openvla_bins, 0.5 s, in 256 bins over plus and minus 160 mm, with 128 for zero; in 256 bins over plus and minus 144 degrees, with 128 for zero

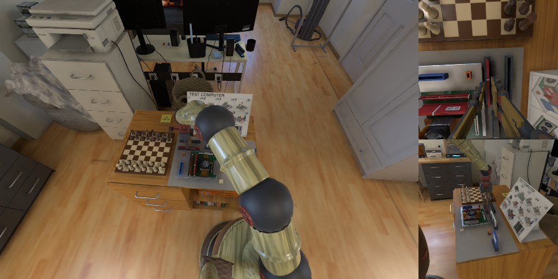R -138 37 1053, 0 55 83, 7 -83 55, 16. Camera 964, 0 -55 -84

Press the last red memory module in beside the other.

128 135 139 128 128 128 0
